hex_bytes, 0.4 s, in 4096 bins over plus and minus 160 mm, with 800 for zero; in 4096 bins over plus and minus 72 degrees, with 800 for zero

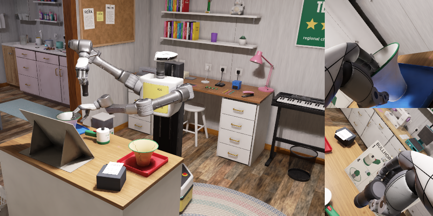R -463 489 1825, 0 100 0, -8 0 -100, 34, tips 15 26 134, 25 77 135, 6 75 135, -11 46 60. L -557 795 1971, -46 87 -19, 80 50 33, 33, tips 15 -26 134, 25 -75 135, 7 -75 135, -11 -76 131. Base. Camera 881, 1 33 94, 100 -3 0

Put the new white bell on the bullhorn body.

800800800800800800D108008008008008008008008008008008008007FB807942800800800AF5800800800800800800800800800800800800800800800
